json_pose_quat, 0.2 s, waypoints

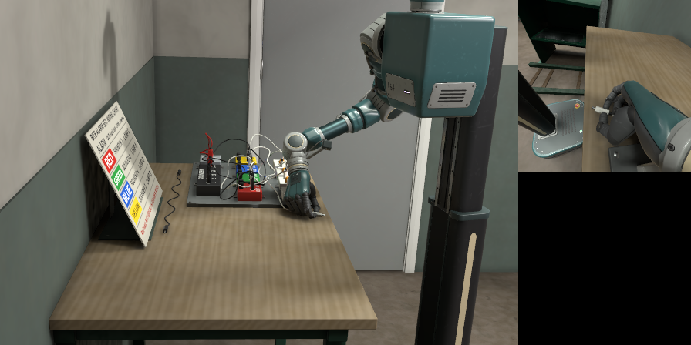R 191 -232 -17, -37 28 -89, 59 81 1, 0, tips 19 35 105, 19 57 107, 6 43 67, -10 40 59, -21 40 54. Base. Camera 774 1261 591, -26 -92 -29, -97 26 3
{"arm": {"position": [0.191, -0.232, -0.017], "rotation": [0.226, -0.300, -0.923, -0.079], "gripper": 0.000, "thumb": [0.019, 0.035, 0.105], "index": [0.019, 0.057, 0.107], "middle": [0.006, 0.043, 0.067], "ring": [-0.010, 0.040, 0.059], "little": [-0.021, 0.040, 0.054]}, "base": [0.000, 0.000, 0.000]}

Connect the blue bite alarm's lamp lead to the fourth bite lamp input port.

{"arm": {"position": [0.190, -0.233, -0.001], "rotation": [0.224, -0.305, -0.922, -0.079], "thumb": [0.018, 0.040, 0.104], "index": [0.020, 0.052, 0.105], "middle": [0.006, 0.043, 0.065], "ring": [-0.010, 0.041, 0.057], "little": [-0.021, 0.041, 0.052]}}
